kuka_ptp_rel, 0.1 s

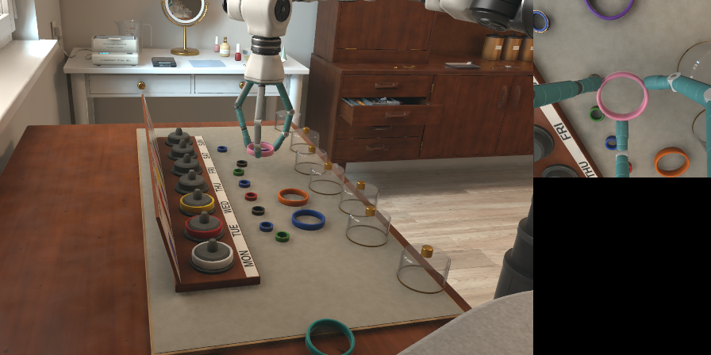R joints 118 83 -120 102 -90 81 88, 453 -444 57, 0 0 -100, -34 94 0, 53, tips 0 -32 199, 28 17 199, -30 17 199. Torso joints 267. Base. Camera 1025 429 438, -52 -76 -40, -84 54 6

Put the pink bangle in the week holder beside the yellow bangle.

PTP_REL {A1 -0.67, A2 -3.70, A3 0.46, A4 -3.59, A5 1.66, A6 -0.26, A7 0.93}
GRIP(38.5)
